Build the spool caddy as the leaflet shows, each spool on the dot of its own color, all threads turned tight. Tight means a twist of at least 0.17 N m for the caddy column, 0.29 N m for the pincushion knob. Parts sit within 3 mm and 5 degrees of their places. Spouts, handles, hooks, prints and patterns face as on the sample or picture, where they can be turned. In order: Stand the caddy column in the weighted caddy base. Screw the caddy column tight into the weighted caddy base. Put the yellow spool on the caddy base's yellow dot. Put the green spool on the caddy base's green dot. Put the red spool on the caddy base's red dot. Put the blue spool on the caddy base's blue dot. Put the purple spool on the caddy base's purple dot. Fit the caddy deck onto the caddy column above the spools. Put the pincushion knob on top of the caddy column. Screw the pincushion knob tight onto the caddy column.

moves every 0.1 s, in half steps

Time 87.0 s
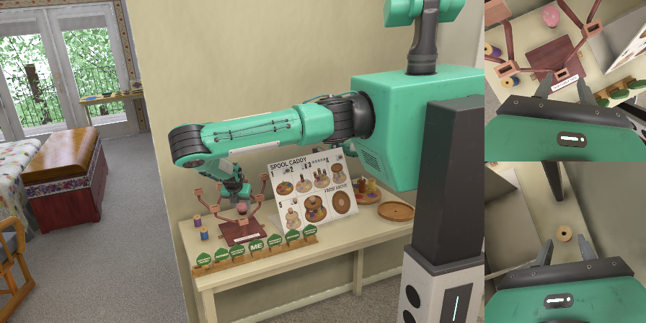C522 R570698633443582492485500599050e677639584 L482678555513590541596499471051e462573458

L397528485e500504502
L397530485e498504512
L395534486e494504525
L397540487
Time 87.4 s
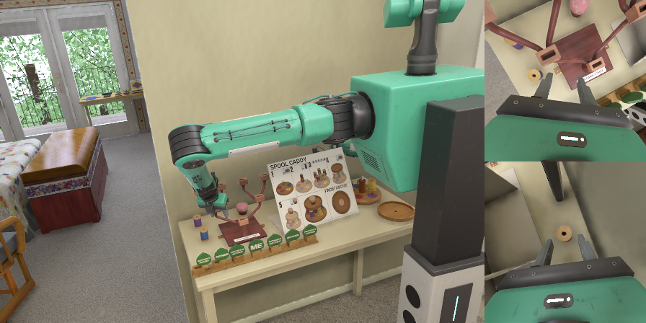C522 R570698634443582492485500599050e677639584 L462683553514590541595499470051e461574460

L406544494
L419548500500500502500
L442546505
L469536507
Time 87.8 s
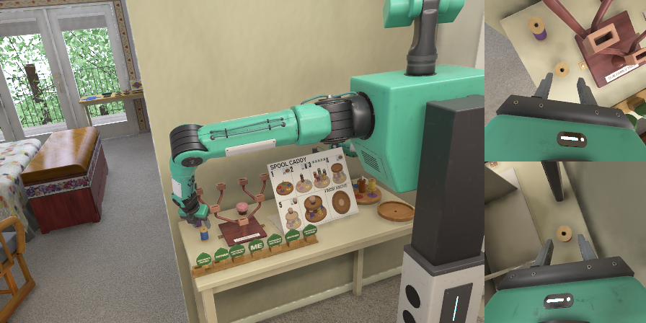C522 R570698634443582492486500599050e677639584 L441695552514590541595499470051e460577471

L491524507
L501512504
L504506501
hold
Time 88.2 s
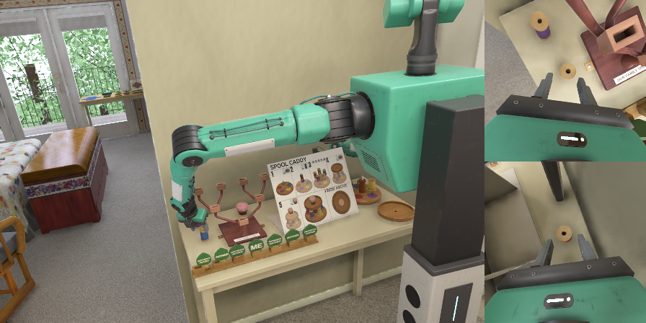C522 R570698633443582492486500599050e677639584 L440699553514590541595499470051e459579475

hold
L502496500
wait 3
R504498499 L506496499
R506498499
